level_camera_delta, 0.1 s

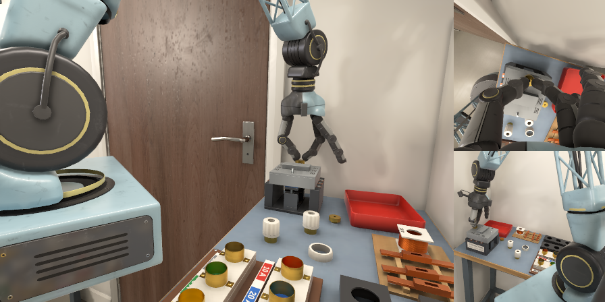R 211 125 702, 7 98 17, 98 -3 -21, 3, tips 0 -12 175, 30 104 172, 0 14 178, -30 103 173. Camera 264, 0 17 99, 100 0 0

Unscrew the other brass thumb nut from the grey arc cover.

R501504499506476499497t500499499i500509494m500495497r500509494
